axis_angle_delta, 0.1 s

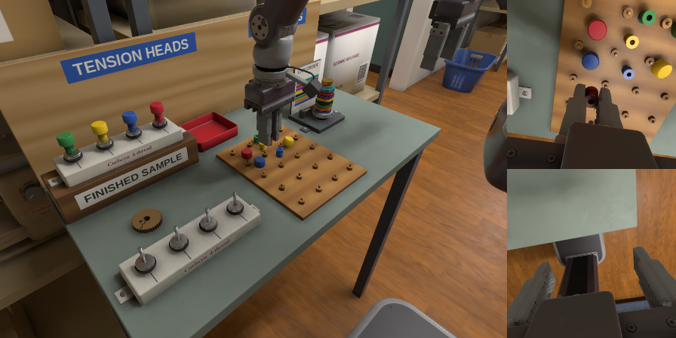R 331 -160 211, 0 0 -100, 0 -100 0, 94. L 482 229 96, 0 -1 -100, 3 -100 1, 16. Base. Camera 87 637 454, 58 -53 -62, -67 -74 1

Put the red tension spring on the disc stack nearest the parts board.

right position: 0.0 0.0 0.0; rotation: -0.52 -0.86 0.03 0.1
left position: -2.4 5.2 0.8; rotation: 0.30 0.51 -0.80 1.2; gripper: 1.0
base: 0.0 0.0 0.0
